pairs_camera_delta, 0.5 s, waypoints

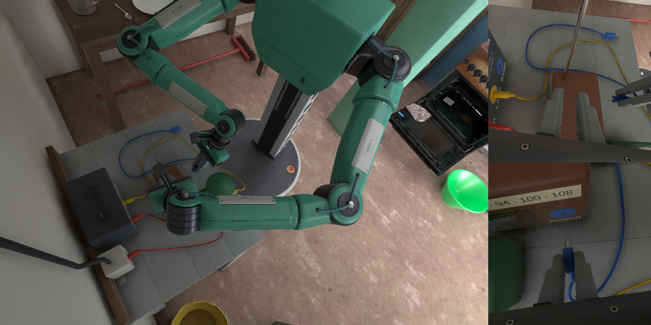R -153 14 935, -55 61 57, -59 -77 26, 12. L -215 49 784, -42 -29 86, 89 -31 33, 16. Base. Camera 923, 18 -43 -88

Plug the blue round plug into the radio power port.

R: position x=-12 y=+13 z=+5 rotation rx=-0.7 ry=+0.4 rz=+1.3 grip=-12 | L: position x=-3 y=+7 z=+13 | base forward=+0 left=+0 turn_left=+0.0
